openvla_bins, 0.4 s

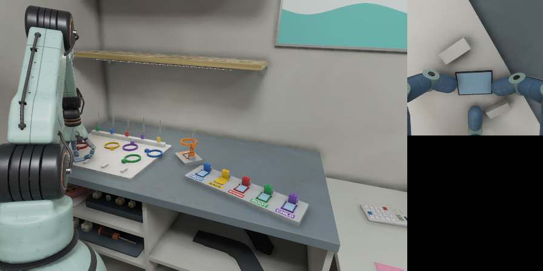R -517 97 1041, -4 94 35, -99 1 -14, 40, tips 0 -32 133, 24 16 132, -20 12 130. Base. Camera 487, 4 -94 -35

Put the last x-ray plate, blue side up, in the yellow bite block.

135 110 139 129 102 118 46 128 128 128 128 128 128 128 128 128 128 128 128
